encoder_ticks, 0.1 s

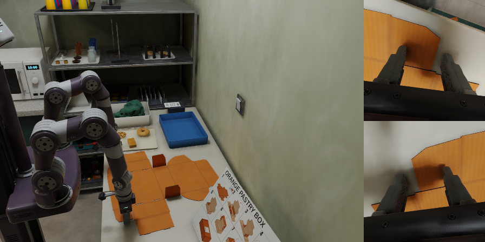R joints 4 8 59 104 33 11 -37, 316 -183 823, 0 10 -99, -1 99 10, 58. L joints 6 12 53 108 39 9 -44, 315 193 824, 0 -10 -99, -1 99 -10, 58. Torso joints 698. Base. Camera 246 -1126 1803, 29 83 -48, 95 -32 2
2091,2143,2716,3237,2427,2170,1624,58,2115,2183,2656,3280,2490,2152,1551,58,698,0,0,2048

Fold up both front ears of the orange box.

2084,2151,2739,3213,2442,2164,1614,58,2107,2186,2686,3254,2506,2147,1543,58,698,0,0,2048
